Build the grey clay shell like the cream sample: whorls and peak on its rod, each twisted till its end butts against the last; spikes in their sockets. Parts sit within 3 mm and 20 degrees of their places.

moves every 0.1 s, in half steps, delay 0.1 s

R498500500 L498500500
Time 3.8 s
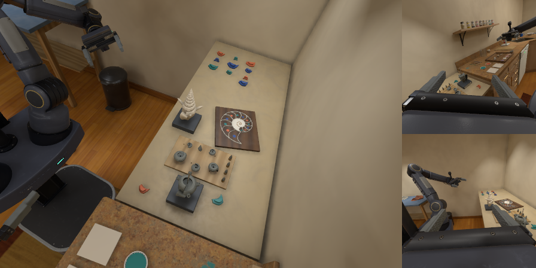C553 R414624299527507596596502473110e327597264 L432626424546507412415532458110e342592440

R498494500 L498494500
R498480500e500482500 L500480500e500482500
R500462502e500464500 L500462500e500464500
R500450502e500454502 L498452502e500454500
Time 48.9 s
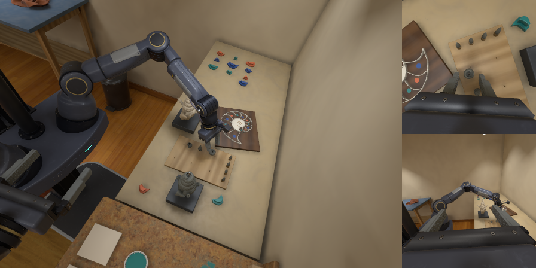C553 R442610308527507596596502473110e354583273 L544704387528594482432507427047e475626451

hold
hold
L498498500500502500500
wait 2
L500510498
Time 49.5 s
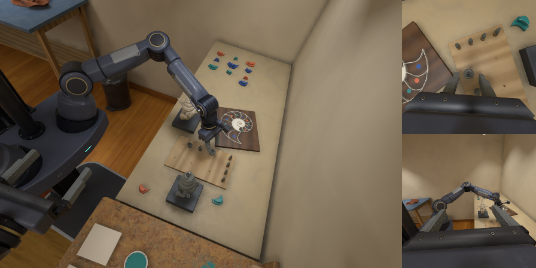C553 R442610308527507596596502473110e354583273 L544704387528594482431506428047e475627451

L502522496
L504538496
L506544498500500498500
L504538498
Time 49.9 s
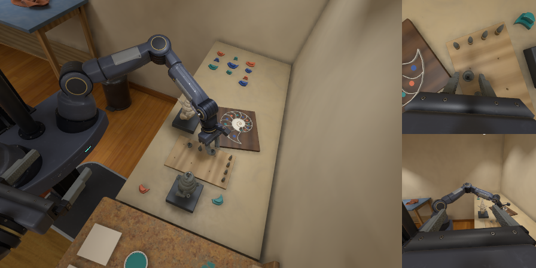C553 R442610308527507596596502473110e354583273 L545711386528594482431507428047e477631450

L502524498
L500512500
hold
hold
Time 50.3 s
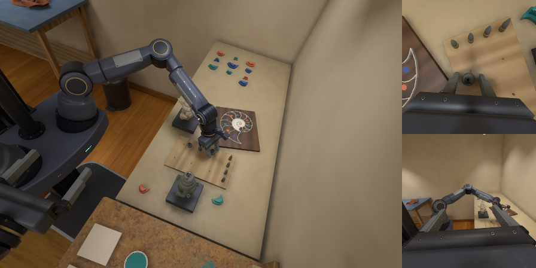C553 R442610308527507596596502473110e354583273 L545715386528594482431507428047e477633449

L498498500500502500480
hold
L498498500500500500500
hold
hold
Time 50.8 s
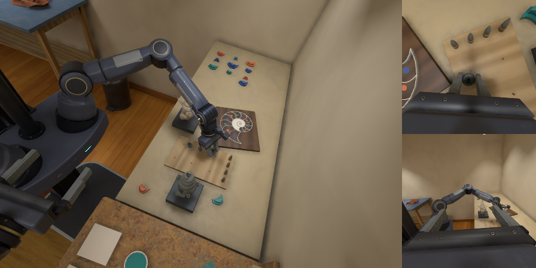C553 R442610308527507596596502473110e354583273 L545715386528594482431507428030e477633449

hold
L498498502500500500495
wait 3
L498482500
L498464496500498500500
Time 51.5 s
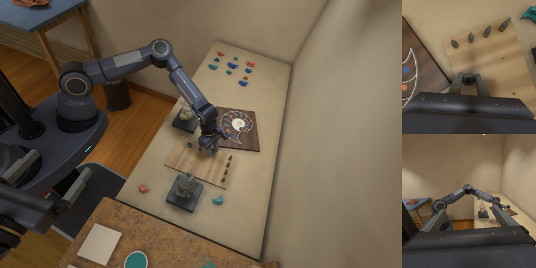C553 R442610308527507596596502473110e354583273 L545714386528594482431507428030e477632449

L489442484500484500500e496468492
L481426469500468500500
L472414451500454500500
L468410443500446500500
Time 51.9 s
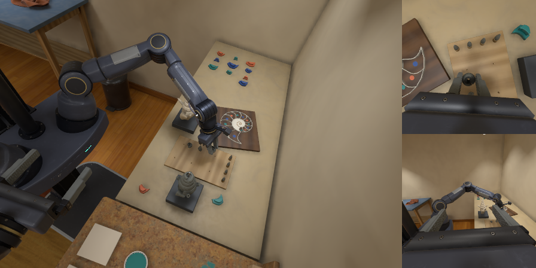C553 R442610308527507596596502473110e354583273 L542700380531594488447507416030e476622445

L464410439500442500500
L462410441502440500500
L464410441500438500500
L464410439500438500500
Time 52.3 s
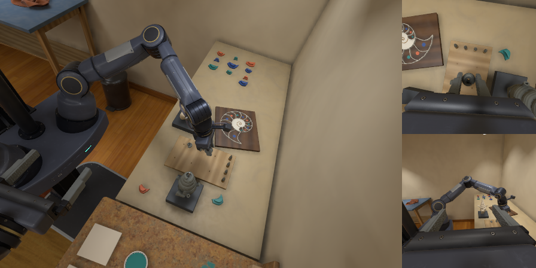C553 R442610308527507596596502473110e354583273 L535681367534594502487507401030e474609431

L460416438500438502500
L455422432500436502500
L451438424500432500500
L449460418500432500500e500508392
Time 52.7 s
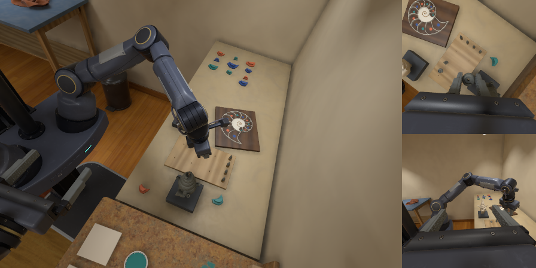C553 R442610308527507596596502473110e354583273 L526665353529594517533507406030e473604412

L449484422500440500500e500520398
L453500430500448500500e498524406
L468506451500464500500
L479508471500478500500
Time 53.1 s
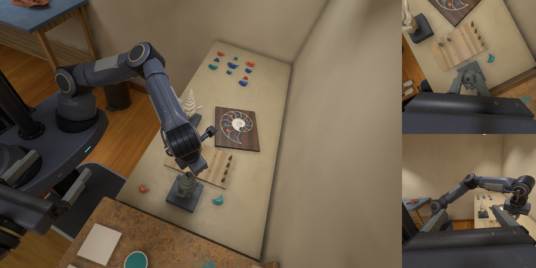C553 R442610308527507596596502473110e354583273 L517664338520594526565507425030e472607394

L490506488
hold
hold
L498498502
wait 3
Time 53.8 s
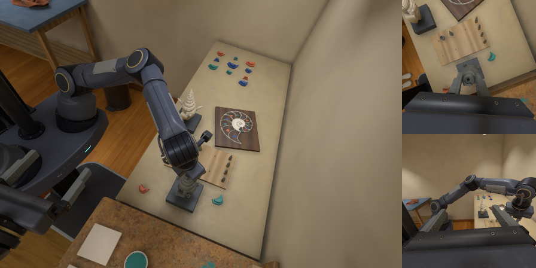C553 R442610308527507596596502473110e354583273 L515665336519594527568507427030e472608392

L500508502
L500518504
L500530504
L500536504
L500532502500506500500
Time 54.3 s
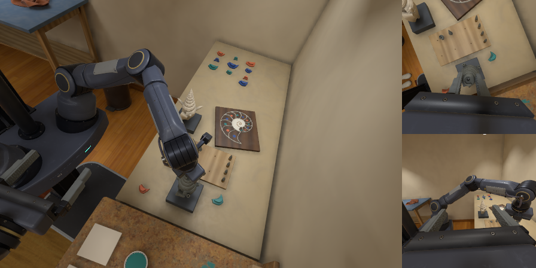C553 R442610308527507596596502473110e354583273 L516670336519594527568507427030e473610392

L498522502500514500500
L498512502500528500500
L500502502498538500500
L500500500498544500500
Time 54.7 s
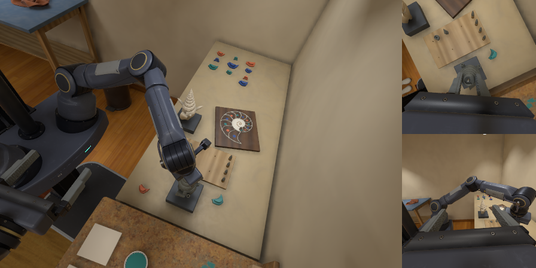C553 R442610308527507596596502473110e354583273 L516674336523594524557507418030e474610396

L500500500500544500500
L500500500500536500500
L500502500500524500500
hold
